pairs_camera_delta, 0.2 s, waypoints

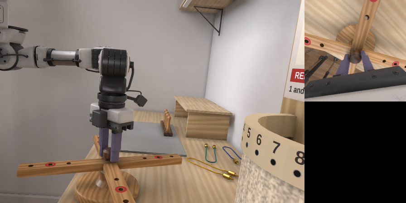R -108 130 569, -9 98 17, 76 17 -63, 33. Base. Camera 331, 9 -98 -16

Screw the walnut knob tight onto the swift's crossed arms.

position x=+0 y=+0 z=+0 rotation rx=-1.5 ry=+16.7 rz=+2.7 grip=-8
